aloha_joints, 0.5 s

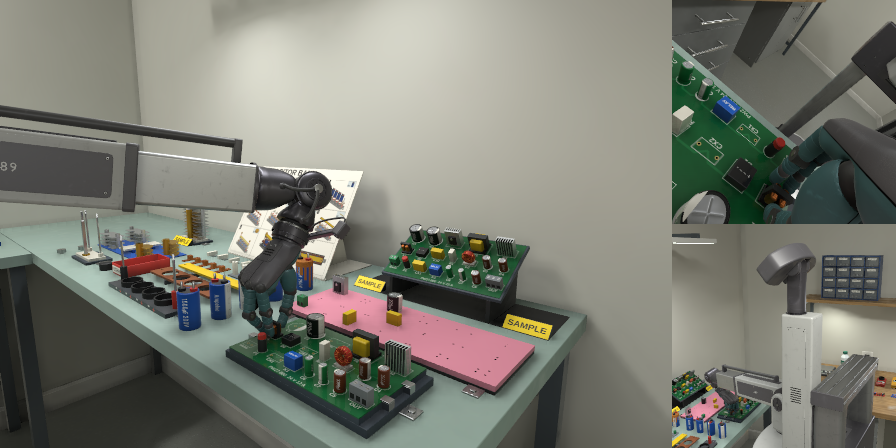R joints 17 82 151 -16 -113 153, 549 -217 28, 5 0 -100, -99 -14 -5, 17, tips 14 31 121, 24 63 123, 6 63 122, -8 28 66, -17 31 57. Torso joints 691. Base. Camera 204 -771 312, 64 74 -18, 76 -65 0
[0.302, 1.437, 0.151, -0.271, -1.968, 2.663, 0.18, 0.014, 0.031, 0.121, 0.024, 0.063, 0.123, 0.006, 0.063, 0.122, -0.008, 0.028, 0.066, -0.017, 0.031, 0.057, 0.691, 0.000, 0.000, 0.000]

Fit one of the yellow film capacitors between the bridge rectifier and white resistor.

[0.300, 1.468, 0.148, -0.283, -1.982, 2.631, 0.26, 0.015, 0.028, 0.122, 0.024, 0.068, 0.123, 0.006, 0.068, 0.122, -0.008, 0.030, 0.074, -0.018, 0.032, 0.067, 0.691, 0.000, 0.000, 0.000]
